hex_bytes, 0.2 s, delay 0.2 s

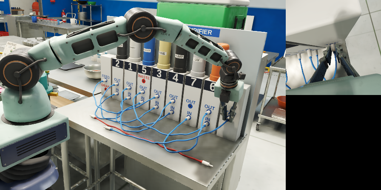R 382 441 938, 25 91 34, 81 -1 -59, 16. Base. Camera 563, 2 36 93, 100 -5 0

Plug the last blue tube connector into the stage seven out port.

8057F77AC800800800CEA800800800
